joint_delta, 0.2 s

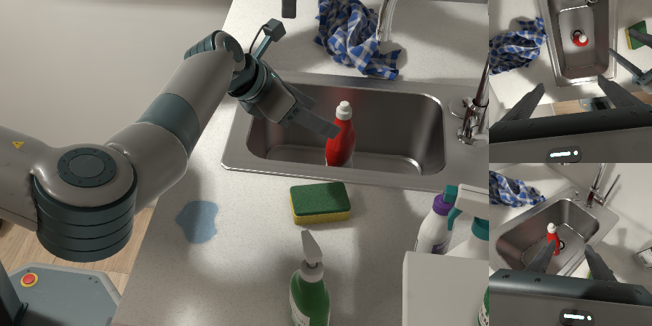R joints 80 14 -96 98 -141 56 -117, 705 127 283, 58 43 -70, 60 -80 0, 70. L joints 96 48 -84 95 -85 99 -132, 634 312 417, 0 0 -100, 0 -100 0, 128. Torso joints 812. Camera 752 -722 1001, -15 70 -70, 98 18 -3

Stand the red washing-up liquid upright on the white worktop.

R430472502457359404507500
